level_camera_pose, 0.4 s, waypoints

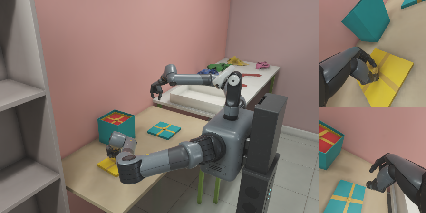R -16 706 1691, 0 100 0, -70 0 72, 16, tips 17 24 123, 26 69 125, 6 43 75, -13 40 66. L -235 915 1283, 0 100 0, 43 0 -90, 11, tips 17 -27 124, 25 -64 125, 6 -43 74, -13 -40 66. Base. Camera 1698, 0 42 91, 100 -1 0
R496677673500600500430500572016t500500500i500500500m500500500r500500500 L441729571500600500543500410011t500500500i500500500m500500500r500500500 B500500500

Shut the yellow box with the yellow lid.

R496677673500600500430500571016m500500499 L441729571500600500543500410000t500497500i500505499m500500497r500500498
